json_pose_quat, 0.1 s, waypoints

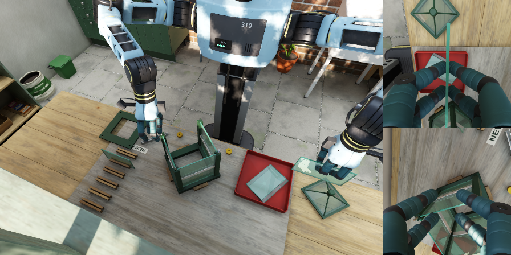R 539 -156 255, 25 8 -96, -92 -27 -27, 23, tips 19 -19 131, 19 20 131, -19 19 131, -19 -19 131. L 486 362 260, 0 0 -100, 100 -4 0, 0, tips 19 6 131, 19 -6 131, -19 -6 130, -19 6 130. Camera 846 125 810, -54 -25 -80, -35 93 -5
{"right": {"position": [0.539, -0.156, 0.255], "rotation": [0.110, -0.793, 0.594, -0.079], "gripper": 0.023, "thumb": [0.019, -0.019, 0.131], "index": [0.019, 0.020, 0.131], "middle": [-0.019, 0.019, 0.131], "ring": [-0.019, -0.019, 0.131]}, "left": {"position": [0.486, 0.362, 0.260], "rotation": [0.002, 0.721, 0.693, 0.000], "gripper": 0.000, "thumb": [0.019, 0.006, 0.131], "index": [0.019, -0.006, 0.131], "middle": [-0.019, -0.006, 0.130], "ring": [-0.019, 0.006, 0.130]}}

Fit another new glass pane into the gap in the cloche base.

{"right": {"position": [0.563, -0.242, 0.249], "rotation": [0.065, -0.760, 0.645, -0.054], "index": [0.019, 0.021, 0.131], "middle": [-0.019, 0.020, 0.131]}, "left": {"thumb": [0.019, -0.016, 0.118], "index": [0.019, 0.031, 0.100], "middle": [-0.019, 0.027, 0.106], "ring": [-0.019, -0.028, 0.104]}}
